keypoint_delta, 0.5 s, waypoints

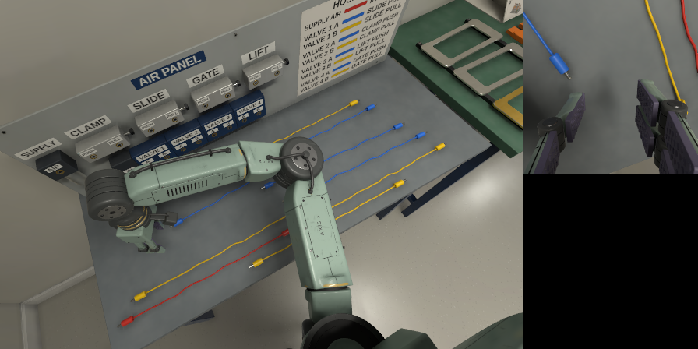R -320 640 151, -10 99 -7, 4 -6 -100, 49. Base. Camera 753, -7 89 44, 100 8 0

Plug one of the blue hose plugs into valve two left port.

R511531559466493467511502521 B500500500
